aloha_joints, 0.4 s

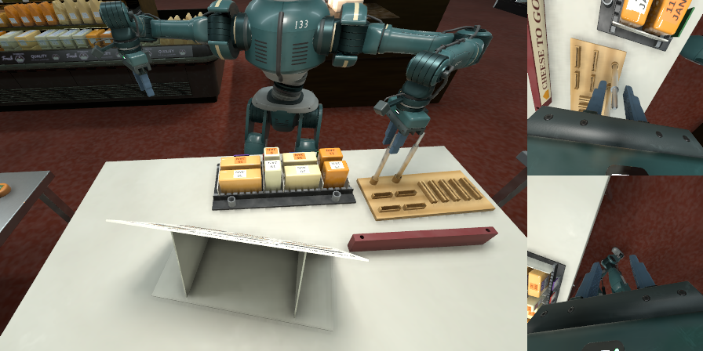R joints 116 95 -95 122 -80 109 -115, 300 -421 231, 0 1 -100, -59 -81 -1, 49. L joints 97 78 -90 117 94 -95 -34, 377 357 172, 0 1 -100, -96 -30 0, 30. Torso joints 418. Base. Camera 947 125 595, -67 -16 -73, -21 98 -2
[1.685, 1.364, -1.571, 2.043, 1.640, -1.666, -0.589, 0.27, 2.024, 1.666, -1.650, 2.131, -1.397, 1.903, -2.013, 0.44, 0.418, 0.000, 0.000, 0.000]

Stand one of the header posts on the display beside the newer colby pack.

[1.621, 1.373, -1.600, 2.052, 1.585, -1.588, -0.592, 0.27, 2.024, 1.666, -1.650, 2.131, -1.397, 1.903, -2.013, 0.44, 0.418, 0.000, 0.000, 0.000]
